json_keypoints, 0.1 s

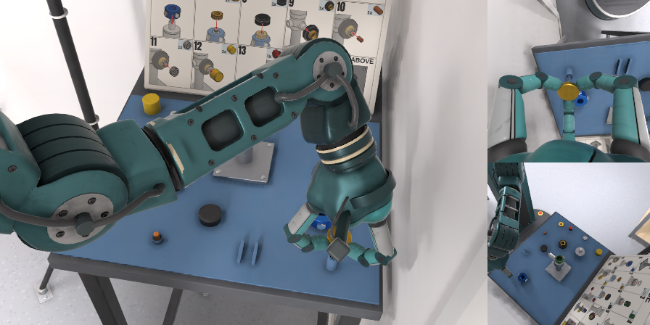R 395 -386 57, -1 0 -100, 54 84 0, 26, tips 0 -22 135, 19 11 136, -18 11 136. Base. Camera 14 -358 613, 65 16 -74, 23 -97 -1
{"arm": {"points": [395.7, -386.0, 177.0, 382.5, -405.5, 57.1, 407.6, -366.4, 56.9], "thumb": [0.0, -22.1, 135.1], "index": [18.6, 10.8, 135.6], "middle": [-18.3, 10.5, 135.5]}, "base": [0.0, 0.0, 0.000]}

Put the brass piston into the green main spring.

{"arm": {"points": [397.3, -382.0, 204.9, 389.6, -396.8, 85.0, 406.9, -369.8, 84.9], "thumb": [0.0, -19.1, 133.5], "index": [12.8, 7.7, 132.3], "middle": [-12.1, 7.0, 131.9]}, "base": [-0.1, 0.0, 0.000]}
